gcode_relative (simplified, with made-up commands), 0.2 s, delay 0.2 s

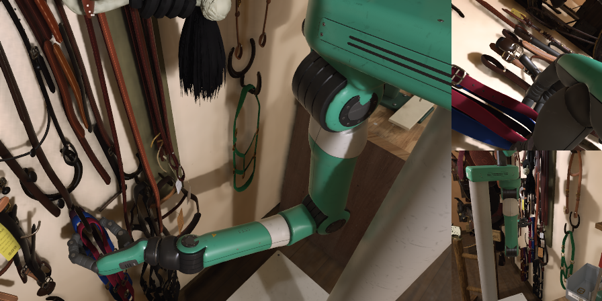R 415 413 1004, 100 8 0, -8 100 0, 53, tips 21 18 154, 30 92 155, 6 90 155. Camera -132 456 1744, 51 -47 -72, -69 -73 -1

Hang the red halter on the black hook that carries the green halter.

G91 G1 X-0.3 Y-0.2 Z6.4 A0.0 B0.0 C0.0 S34.4
M100 (thumb) 0.6 7.5 -2.5
M100 (index) 0.1 -5.9 -1.1
M100 (middle) 0.0 -4.2 -1.1
